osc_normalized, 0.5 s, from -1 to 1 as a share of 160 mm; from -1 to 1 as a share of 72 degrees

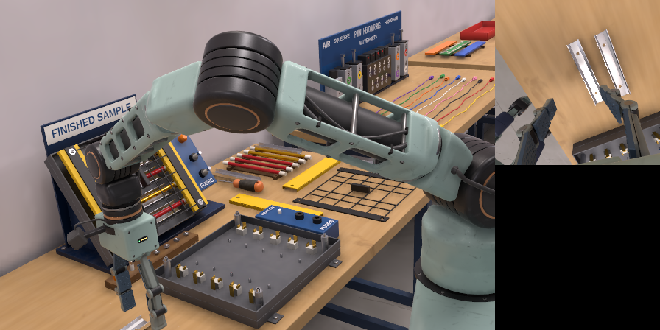R 559 40 119, -2 0 -100, 88 -47 -2, 85. Base. Camera 43 809 714, 34 -87 -36, -94 -33 -8

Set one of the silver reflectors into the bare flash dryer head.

[0.195, 0.014, -0.302, 0.002, 0.002, 0.123, 0.30, 0.000, 0.000, 0.000]
